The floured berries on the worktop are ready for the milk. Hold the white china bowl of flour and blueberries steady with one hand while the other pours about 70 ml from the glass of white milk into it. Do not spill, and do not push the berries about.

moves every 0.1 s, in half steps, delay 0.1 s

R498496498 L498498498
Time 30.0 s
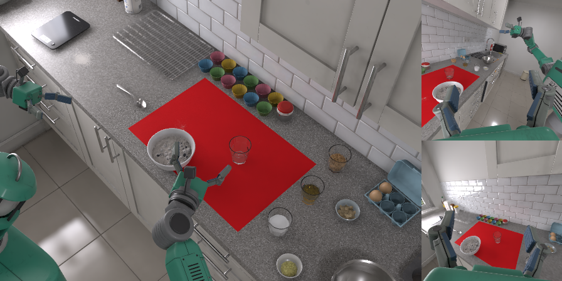C552 R494745432530507595590530469116e500767303 L386777500588507454461457419116e257766501

hold
hold
hold
hold
hold
R498498498
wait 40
R520516505498502500500 L517516506501494504460
R541538510494502501500 L538536517503490510460
R555560509492502501500 L553550523502486514460
R558574506490504501500 L563558527504482517460
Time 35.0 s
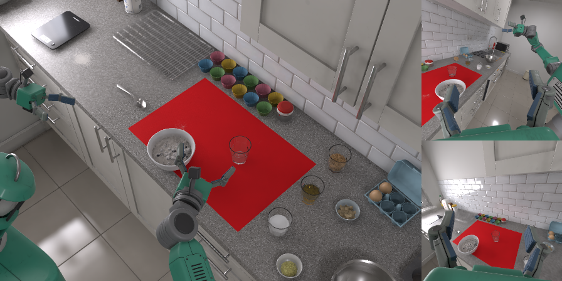C552 R498749434531509595590530468116e501769303 L390781502590511457465456417114e261764502

R554582501490506503500 L565560527506480519460
R553586499488506502500 L565562529505478521460
R551588499486506502500 L564566531505476521460
R547590498486506502500 L562566531505476521460
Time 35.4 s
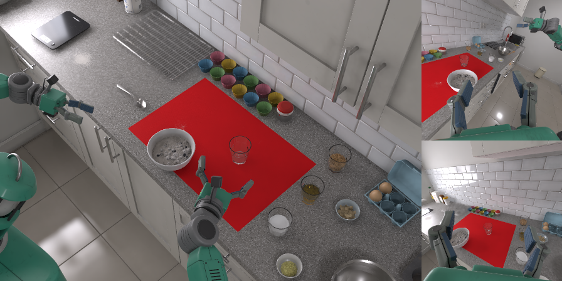C552 R511767435534518592588528462116e502775302 L405795509592524470484455412075e274759507

R543590498486506502500 L560562530505476523469
R541590495486506502500 L559560528507474523500
R541592493484508502500 L557558528507472523500
R539594493482508502500 L553556527505474525500
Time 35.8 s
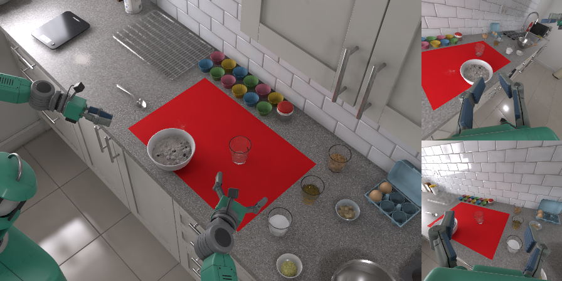C552 R521788435537528588586525456116e502779302 L419809515591540488507457410029e292754509

R537592495481508504500 L547550527505474525500
R533592494481508504500 L543546524507474523500
R531594494477510503500 L537544521507474523500
R529594494475510503500 L534542521505474525500
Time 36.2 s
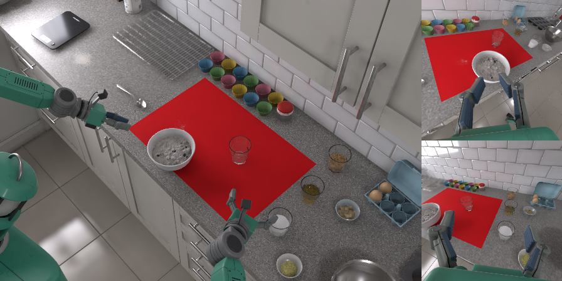C552 R530810434542541581583520447116e504780305 L430822521582556506531464412030e314747506

R527594496473512504500 L528536520505474525500
R525592495469514504500 L524530517507474523500
R517576496469512504500 L518526515507476521500
R508558499471512504500 L515520512505478521500
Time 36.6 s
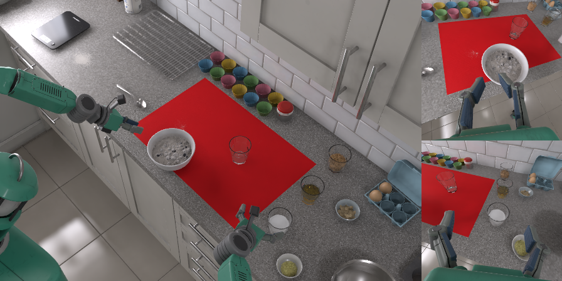C552 R537831433547557567577511437116e507777314 L438831525568570522552475418029e338738493

R502538500475510503500 L509514509504482517500
R500522500482508502500 L505506505504486513500
R498508500490504501500 L498500502503490506500
L496496501502496502500
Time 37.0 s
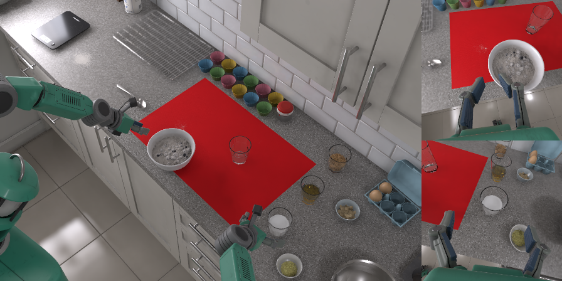C552 R540842433549570552572501431116e509773325 L441835528555577533565485426030e359735474

hold
R494494501
hold
L496498497
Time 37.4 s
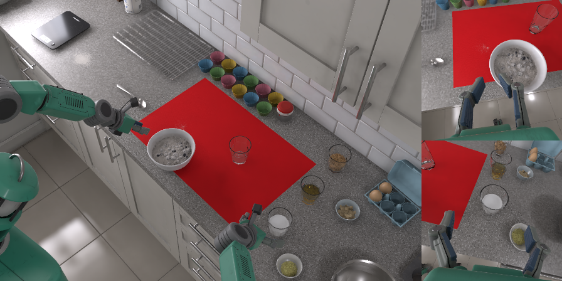C552 R539842433550570551572500430116e509772326 L441835528554577534567486427029e361735472

hold
R494494499
hold
R496494499
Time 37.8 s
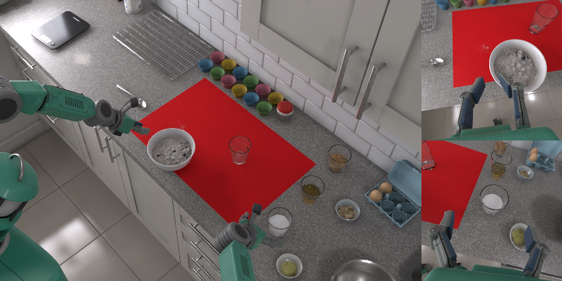C552 R539842433549570551572500430116e509772326 L441835528554577534567486427030e361735472

hold
hold
hold
hold
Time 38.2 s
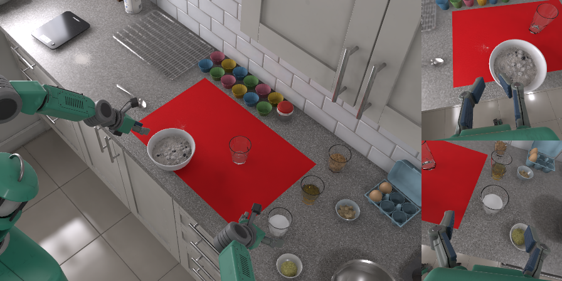C552 R539842433549570551572500430116e509772326 L441835528554577534567486427030e361735472

hold
hold
hold
hold
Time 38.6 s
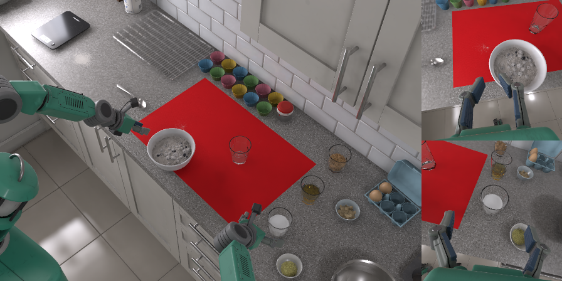C552 R539842433549570551572500430116e509772326 L441835528554577534567486427030e361735472

hold
hold
hold
hold
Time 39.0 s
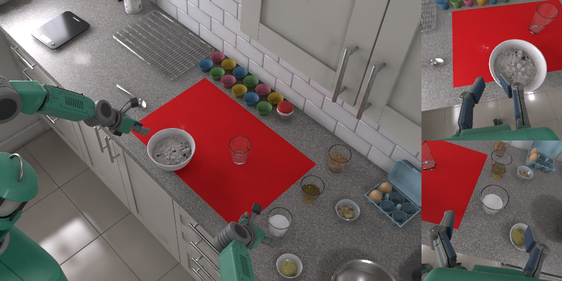C552 R539842433549570551572500430116e509772326 L441835528554577534567486427030e361735472

hold
hold
R507512509 L505512507
R518530519 L514528514
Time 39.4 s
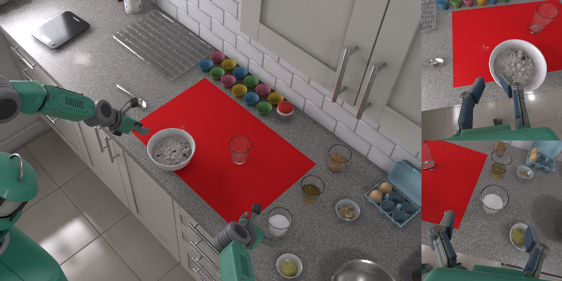C552 R539842433549570551572500430116e509772326 L441835528554577534567486427030e361735472

R528542528 L522540519
R534546533500502500500 L525542522
R532546533 L526540518
R528544532 L524536515
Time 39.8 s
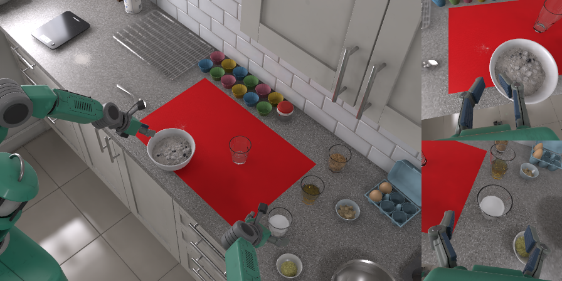C552 R545851439550571550571500430116e510774335 L446843532553577534567486427030e366744475

R525538528 L518532515
R521530523 L515526512
R514520516 L511518508
R509512511 L507512505
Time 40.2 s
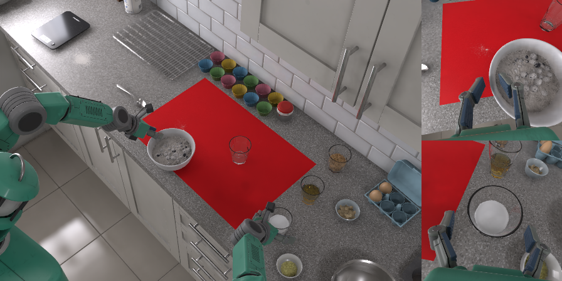C552 R552861445550571550571500430116e511778345 L451851535553577534567486427030e372753476

hold
R498496502
R496494499500500500500
R496496497500500500460 L494496499500500498477
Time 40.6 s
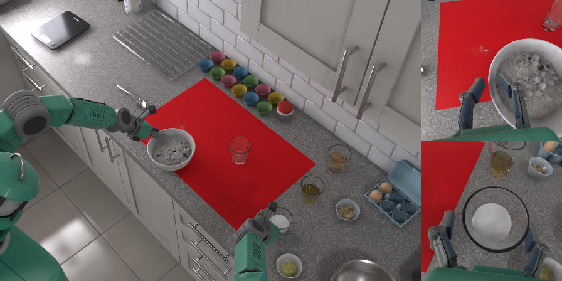C552 R553863447550571551571500430116e511780348 L453853536554577534567486427030e373755476

R498496498500500500460 L496498499
R498496500500500500460
hold
R496496499500500500460
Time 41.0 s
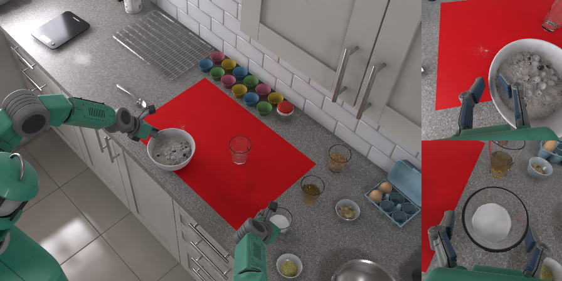C552 R553863447549571551571500430115e511779348 L453853536554577534566486427024e373755477

R496496497500500500460
R496496499500500500478
L494496499500500500497
hold
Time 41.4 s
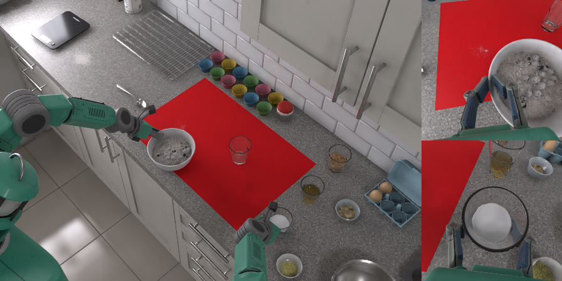C552 R553863447549571551571500430076e511779348 L453853536554577534566486427006e373755477

hold
hold
hold
hold
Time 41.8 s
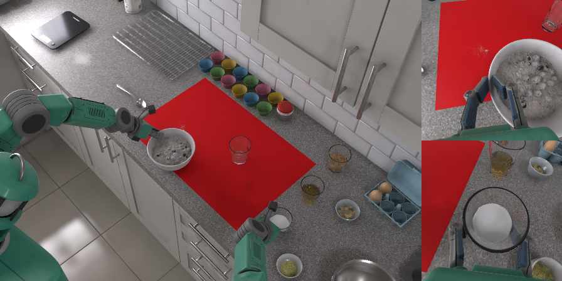C552 R553863447549571551571500430068e511779348 L453853536554577534567486427006e373755477

hold
L492494499
L490494499
L492494499
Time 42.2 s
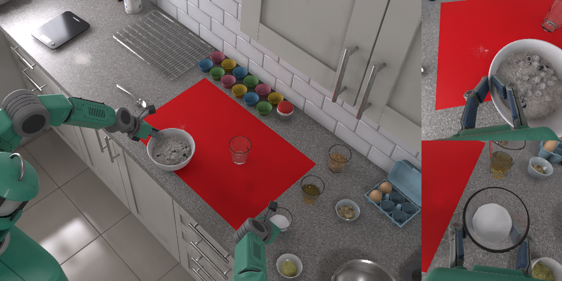C552 R553863447549571551571500430068e511779348 L453853536554577534566486427006e372755477

hold
hold
hold
hold
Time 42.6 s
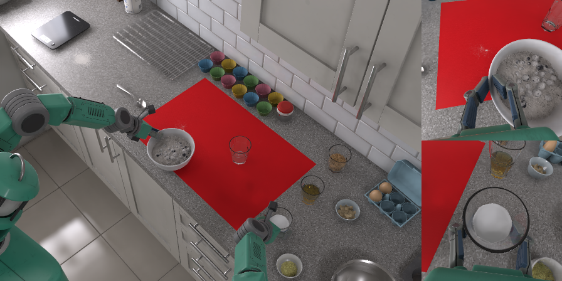C552 R553863447549571551571500430068e511779348 L453853536554577534567486427006e372755477

hold
hold
hold
hold
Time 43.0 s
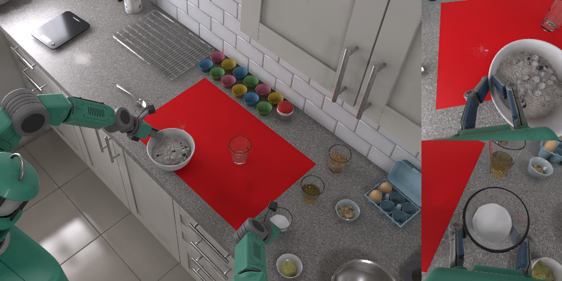C552 R553863447549571551571500430068e511779348 L453853536554577534566486427006e372755477

hold
hold
hold
hold
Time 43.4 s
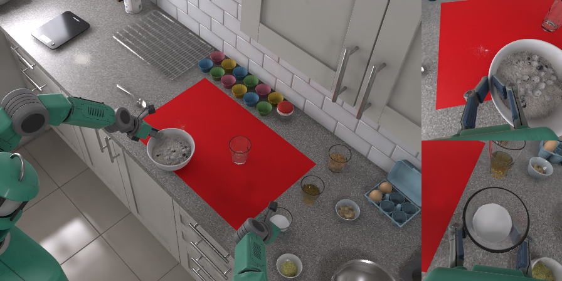C552 R553863447549571551571500430068e511779348 L453853536554577534566486427006e372755477

hold
hold
hold
hold
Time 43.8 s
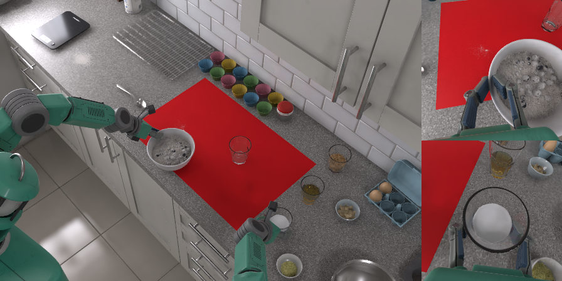C552 R553863447549571551571500430068e511779348 L453853536554577534566486427006e372755477

hold
hold
hold
hold
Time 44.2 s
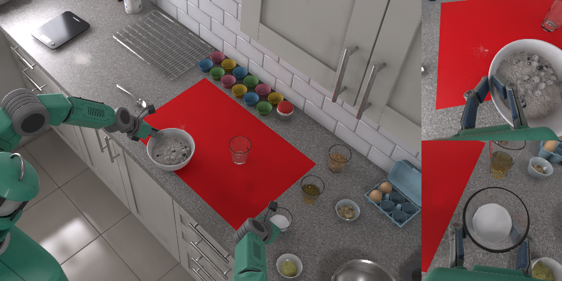C552 R553863447549571551571500430068e511779348 L453853536554577534566486427006e372755477

hold
hold
hold
hold
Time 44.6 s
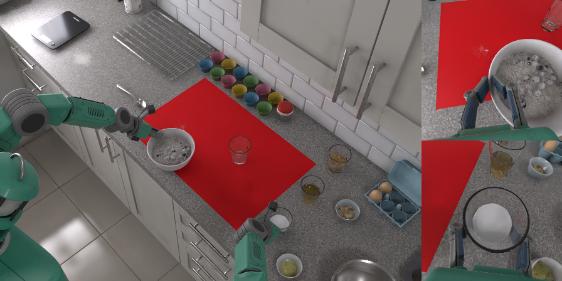C552 R553863447549571551571500430068e511779348 L453853536554577534566486427006e372755477

hold
hold
hold
hold
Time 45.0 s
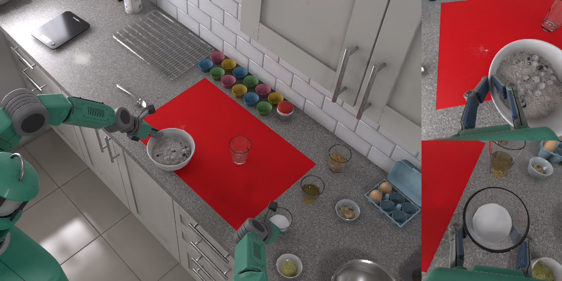C552 R553863447549571551571500430068e511779348 L453853536554577534566486427006e372755477

hold
hold
hold
hold
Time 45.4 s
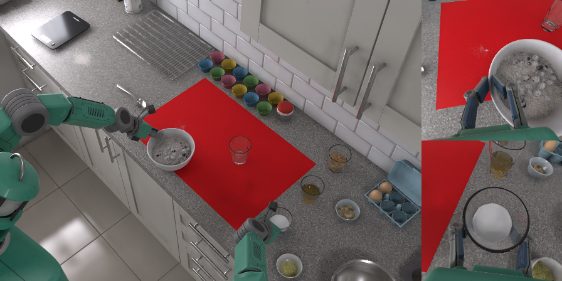C552 R553863447549571551571500430068e511779348 L453853536554577534566486427006e372755477

hold
hold
hold
hold
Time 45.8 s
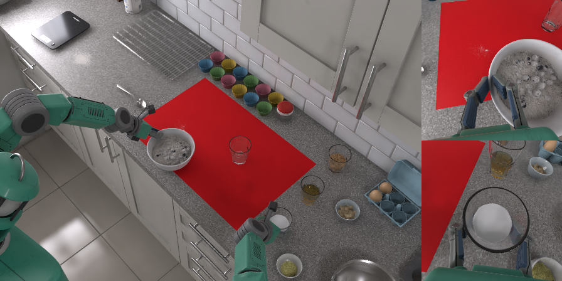C552 R553863447549571551571500430068e511779348 L453853536554577534566486427006e372755477

hold
hold
hold
hold
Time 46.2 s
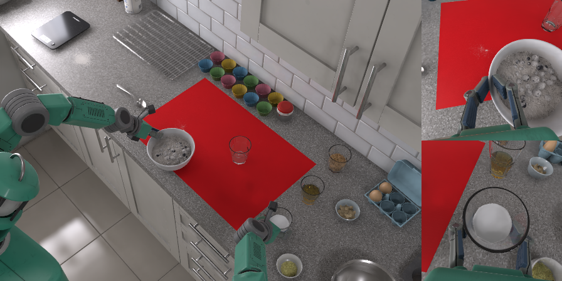C552 R553863447549571551571500430068e511779348 L453853536554577534566486427006e372755477

hold
hold
hold
hold
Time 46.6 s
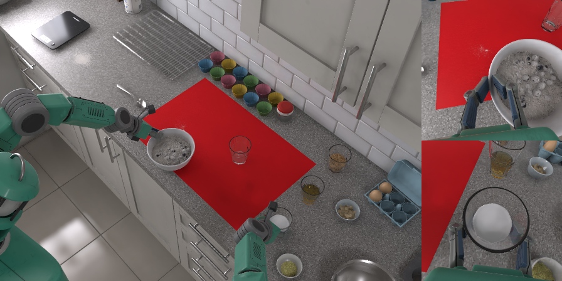C552 R553863447549571551571500430068e511779348 L453853536554577534566486427006e372755477

hold
hold
hold
hold
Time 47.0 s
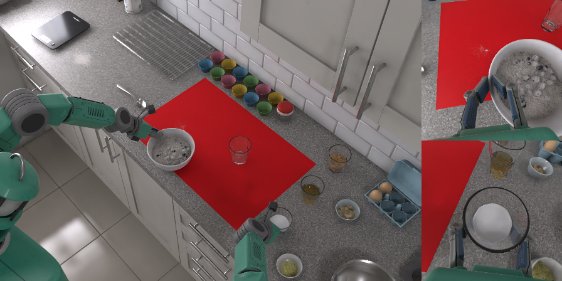C552 R553863447549571551571500430068e511779348 L453853536554577534566486427006e372755477

hold
hold
hold
hold
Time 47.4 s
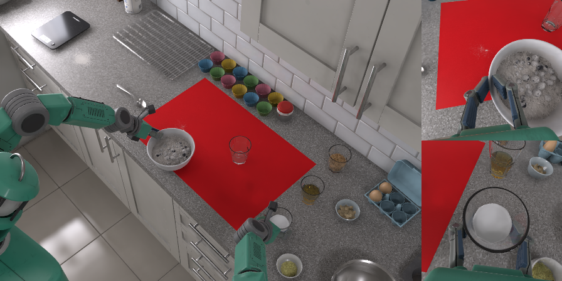C552 R553863447549571551571500430068e511779348 L453853536554577534566486427006e372755477

hold
hold
hold
hold
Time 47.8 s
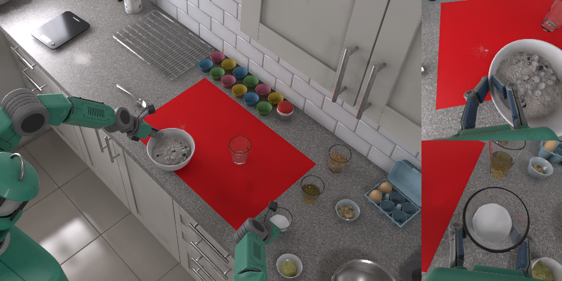C552 R553863447549571551571500430068e511779348 L453853536554577534566486427006e372755477

hold
hold
hold
hold
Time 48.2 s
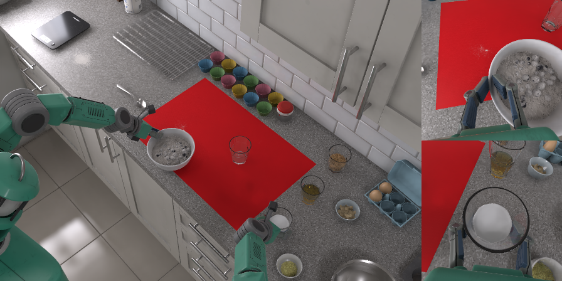C552 R553863447549571551571500430068e511779348 L453853536554577534566486427006e372755477

hold
hold
hold
hold
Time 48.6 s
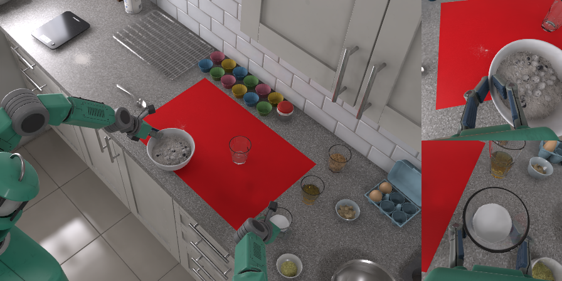C552 R553863447549571551571500430068e511779348 L453853536554577534566486427006e372755477

hold
hold
R496480497
R494462499e499490496
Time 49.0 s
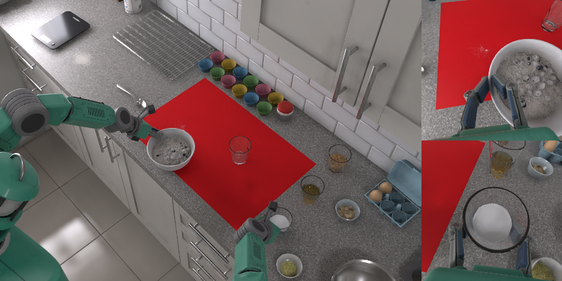C552 R553863447549571551571500430068e511779348 L453853536554577534566486427006e372755477

R489442507
R480432511
R467424522500496498500
R454424530500494498500
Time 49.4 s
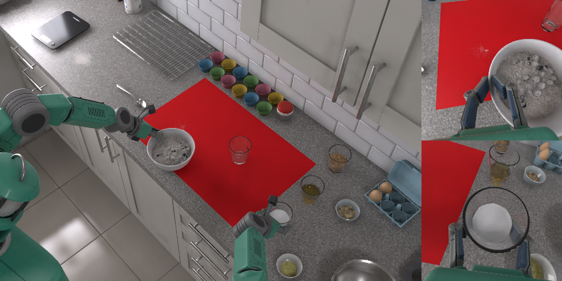C552 R552853448549571551571501430068e510775346 L453853536554577534566486427006e372755477

R440432542500490500500
R426442553500486500500
R419456560500482500500
R415468561500480500500
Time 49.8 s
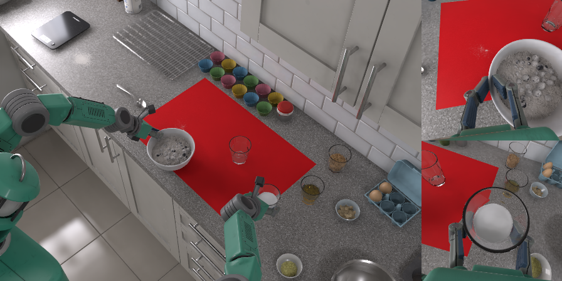C552 R540840457546571554576500436068e508767350 L453853536554577534566486427006e372755477

R413478563500480500500
R413484563500480498500
R413492561497478496500
R415494559493474495500
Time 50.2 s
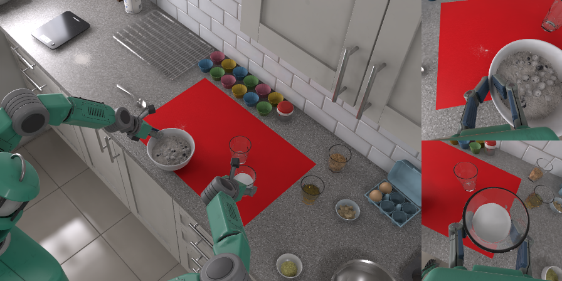C552 R524835469538571559584500446068e505763360 L453853536554577534566486427006e372755477

R424496554489470490500
R433496545487470488500
R440498538488470486500
R447498535490470485500
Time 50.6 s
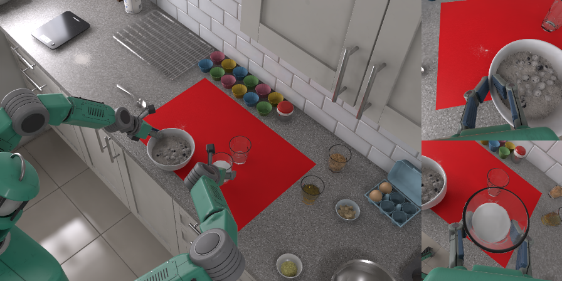C552 R506836483529574561594490467068e499759373 L453853536554577534566485427006e372755477

R451498532490470485500
R451498532488472484500
R451498532490472483500
R451500532492470483500
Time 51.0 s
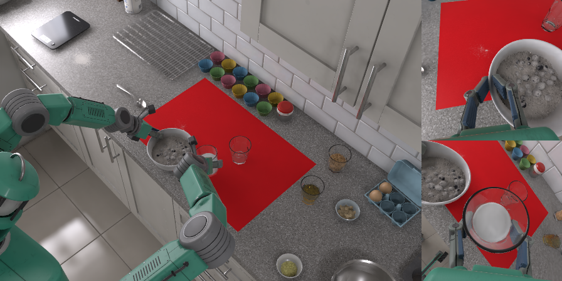C552 R496837491524576560597477490068e494757383 L453853536554577534566486427006e372755477

R454500530493470481500
R454500530493472481500
R454498530494474481500
R454498528496476483500
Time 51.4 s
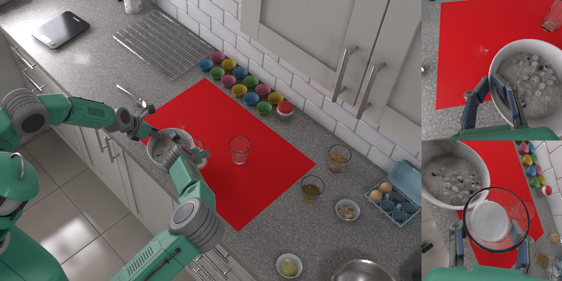C552 R486838499521577560592464514068e488756391 L453853536554577534566485427006e372755477

R458498527498478486500
R460498525498482486500
R467498522500486488500
R472496516499490492500
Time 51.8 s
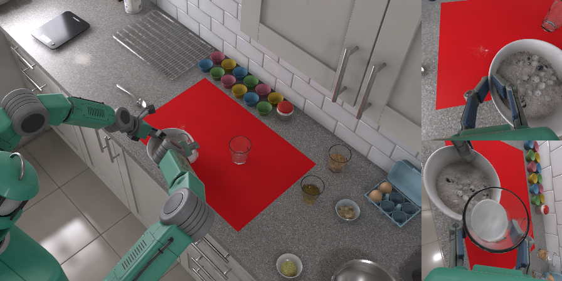C552 R478838505520576562584454529068e482757398 L453853536554577534566485427006e372755477

R481496507499494496500
R492494501500498498500
R496494497
hold
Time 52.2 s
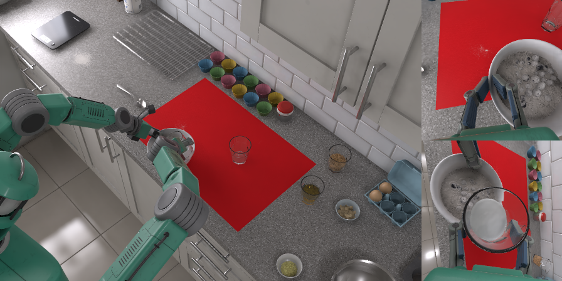C552 R475839508520576562580451534068e480757401 L453853536554577534566485427006e372755477

hold
hold
hold
R494494497
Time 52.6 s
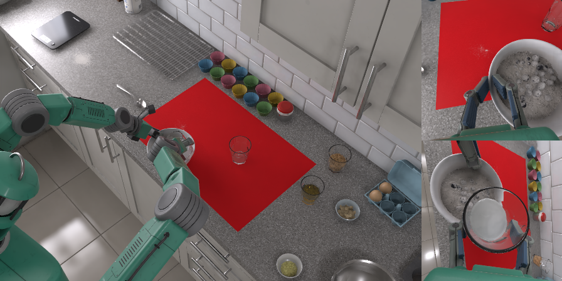C552 R475839508520576562580451534068e480757401 L453853536554577534566485427006e372755476

hold
hold
hold
hold
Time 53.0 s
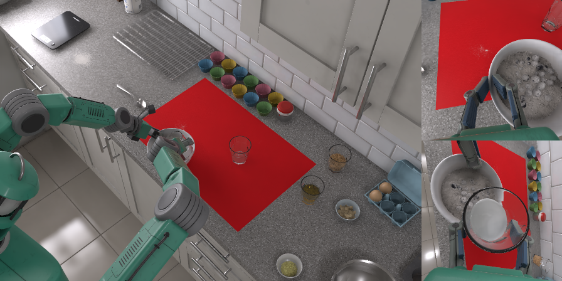C552 R475839508520576562581451534068e480757401 L453853536554577534566485427006e372755476

hold
hold
hold
hold
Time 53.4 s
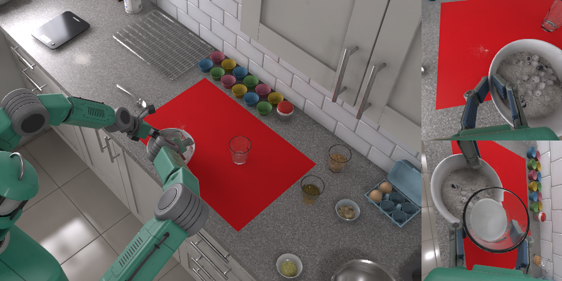C552 R474839508520576562580451534068e480757401 L453853536554577534566485427006e372755476

hold
hold
R498494500501494494500
R499494504499488490500
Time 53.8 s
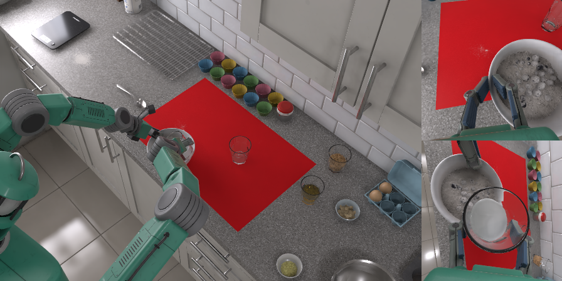C552 R474839508520576562580451534068e480757401 L453853536554577534566485427006e372755477

R497496506500484484500
R497496508501482480500
R497496510501480480500
R499496510501480480500
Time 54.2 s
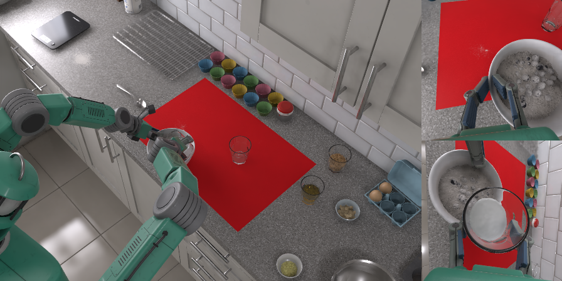C552 R475839509521574564570443543068e479757402 L453853536554577534566485427006e372755477

R497498508503482480500
R495498507502486484500
R495498505502488486500
R495496505502490488500
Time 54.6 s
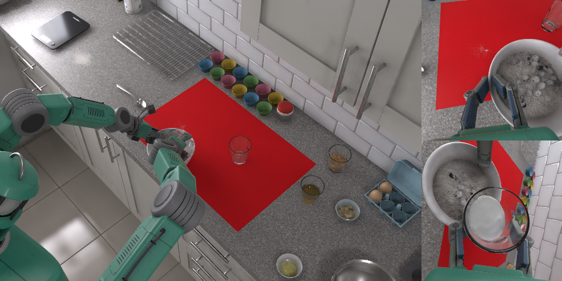C552 R475839512522570568555434551068e477757403 L453853536554577534566485427006e372755477

R494496501501492490500
R496496501503494492500
R496496501503494492500
R496498501501494492500
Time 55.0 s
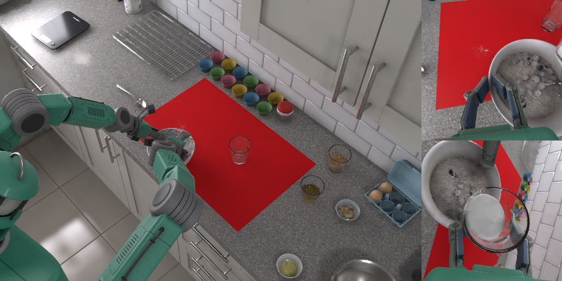C552 R475839513523567570547429553068e477758404 L453853536554577534566485427006e372755477

R494498501501494492500
R494496501503496492500
R496496499503496492500
R496498499503494494500
